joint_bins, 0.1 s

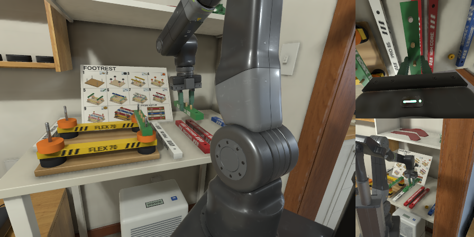R joints 25 16 102 -6 63 13, 354 -232 128, -6 -8 -100, -57 -81 10, 29. Torso joints 431. Base. Camera 12 324 286, 54 -79 -30, -82 -58 4

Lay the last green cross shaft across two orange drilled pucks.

116 126 126 129 131 140 3 128 128 128 128
